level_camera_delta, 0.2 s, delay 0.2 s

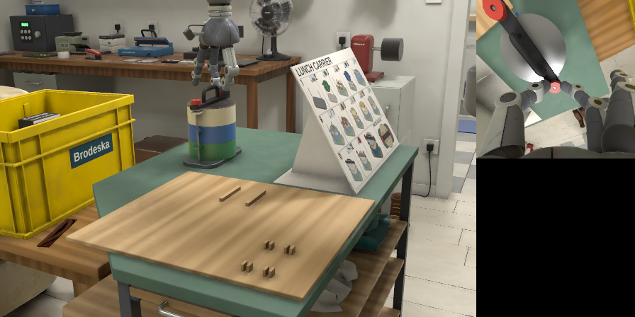R -48 234 1399, 0 100 0, -47 0 88, 17, tips 0 -22 174, 30 106 171, 0 18 177, -30 108 170. Base. Camera 415, -1 30 95, 100 2 0

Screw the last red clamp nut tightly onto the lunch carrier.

R503501502500528500485t500501500i500496503m500495498r500494504
